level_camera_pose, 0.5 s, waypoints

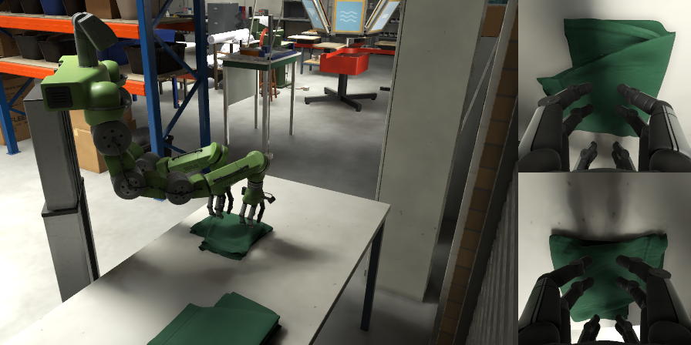R -23 851 1442, -9 100 0, -49 -4 -87, 33, tips 19 -25 147, 18 25 147, -18 25 146, -18 -24 147. L -148 851 1509, 5 100 -7, 49 4 87, 33, tips 18 25 146, 18 -24 147, -18 -24 147, -18 24 147. Base. Camera 1702, 0 41 91, 100 -1 0
R494713611491600500451496413033t500500500i500500500m500500500r500500500 L463713627505600493549504587033t500500500i500500500m500500500r500500500 B500500500

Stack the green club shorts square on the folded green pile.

R501714624492599493451490413049t500490500i500510500m500510500r500490500 L464713645499599490549509587049t500510500i500490500m500490500r500511500
